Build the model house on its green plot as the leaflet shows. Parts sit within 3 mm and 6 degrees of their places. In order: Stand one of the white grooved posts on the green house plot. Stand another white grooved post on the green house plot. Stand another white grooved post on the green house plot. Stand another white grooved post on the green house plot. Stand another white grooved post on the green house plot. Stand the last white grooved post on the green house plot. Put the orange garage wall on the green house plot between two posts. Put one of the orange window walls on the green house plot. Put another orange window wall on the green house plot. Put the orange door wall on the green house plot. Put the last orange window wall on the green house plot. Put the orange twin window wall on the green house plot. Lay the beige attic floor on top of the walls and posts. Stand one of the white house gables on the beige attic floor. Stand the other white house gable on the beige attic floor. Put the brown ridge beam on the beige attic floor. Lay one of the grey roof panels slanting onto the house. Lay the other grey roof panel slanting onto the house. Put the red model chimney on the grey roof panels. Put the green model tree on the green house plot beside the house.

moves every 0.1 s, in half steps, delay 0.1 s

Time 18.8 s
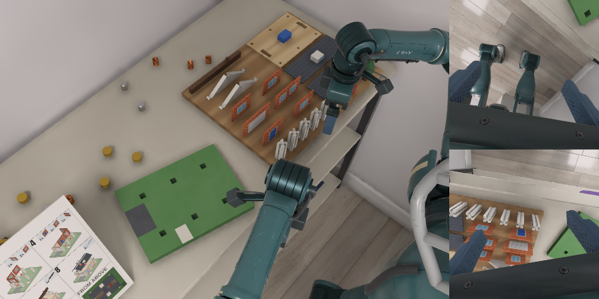C557 R563716415501600500466500406110e631686432 L524716342500600500534500594110e499672272

hold
B502498502
B506492507
B513484514
B519477521
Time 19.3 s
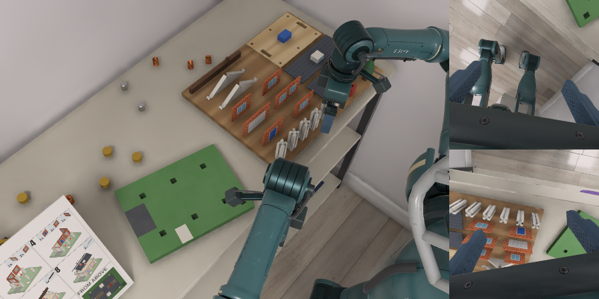C557 R559716418500600500468500405110e627686437 L522716344500600500532500595110e498672273

B524472525
B526469528
B527467529
B526468529
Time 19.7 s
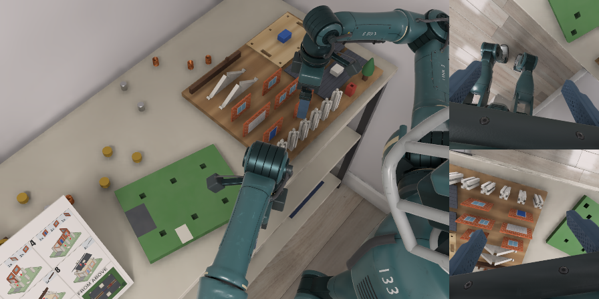C557 R544716430501600500475500403110e610686454 L513716353500600500525500597110e495672281

B523472526
B519477521
B514484515
B507492508
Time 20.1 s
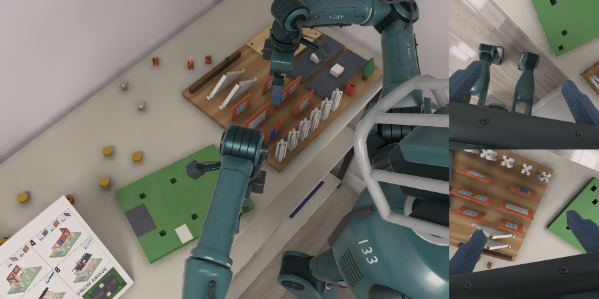C557 R532717438501600500481500402110e598686464 L505717359500600500519500598110e492672285

hold
hold
hold
hold
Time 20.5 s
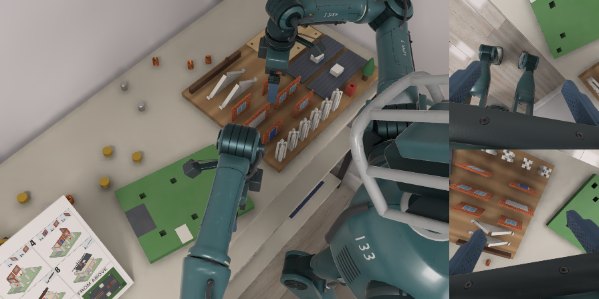C557 R531716438501600500482500402110e595686467 L505716359500600500518500598110e492672286

hold
hold
R502500494500500500460 L497500486
R503500490500500500460 L494500470
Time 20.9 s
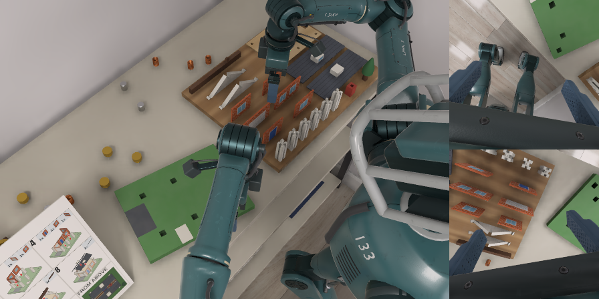C557 R531716438501600500482500402110e595686467 L505716359500600500518500598110e492672286

R503500492500500500460 L490500447
R502500496500500500460 L488500429
R500500500500500500460 L485500419
R500500500500500500460 L483500417
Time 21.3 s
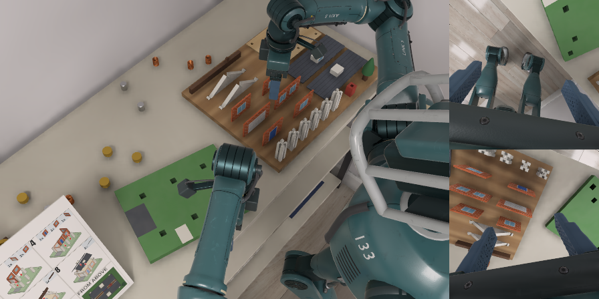C557 R531717437501600500482500402071e595686467 L502717345500600500518500598110e491674272

R500500500500500500465 L483500417
L485500417
L485500417
L483500417e525508418
